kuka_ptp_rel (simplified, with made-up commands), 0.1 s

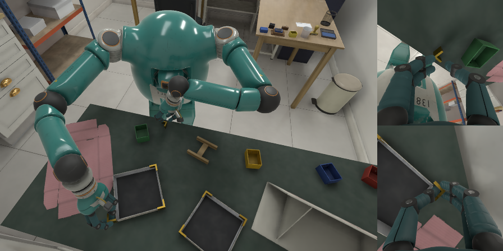R joints 84 54 -49 75 -105 77 -113, 671 -221 61, 33 18 -92, 82 -55 18, 0, tips 0 -8 145, 12 7 146, -12 8 146. L joints 99 40 -68 126 -85 78 41, 280 -33 67, -19 -23 -95, 43 -89 13, 18, tips 0 18 145, 12 -17 147, -12 -17 146. Torso joints 434. Base. Camera 827 -8 749, -59 8 -80, 9 100 4

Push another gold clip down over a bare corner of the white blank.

L: PTP_REL {A1 -0.75, A2 0.16, A3 -0.01, A4 0.18, A5 0.27, A6 -0.43, A7 -0.90}
L: GRIP(17.9)
